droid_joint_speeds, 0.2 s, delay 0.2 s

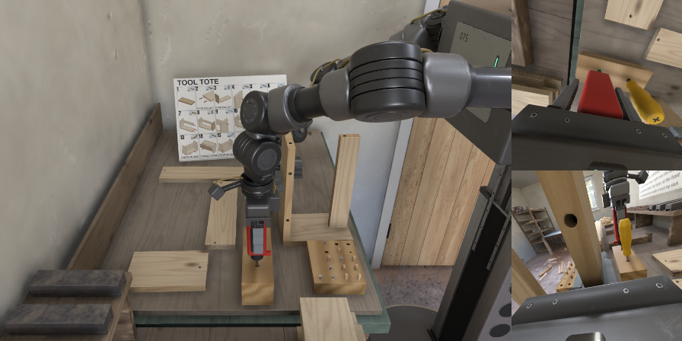R joints 54 31 -92 78 2 44 -125, 531 -21 175, 0 100 0, 100 0 -1, 18. L joints 98 11 -126 70 -60 20 -31, 616 177 174, -2 0 -100, -4 -100 0, 64. Torso joints 836. Base. Camera 663 853 741, -5 -86 -51, -100 6 1

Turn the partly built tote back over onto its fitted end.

[0.00, 0.00, 0.00, 0.00, 0.00, 0.00, 0.00, 1.00, 0.18, 0.04, 0.06, 0.11, -0.13, 0.09, 0.02, 0.42, 0.000, 0.000, 0.000, 0.00]
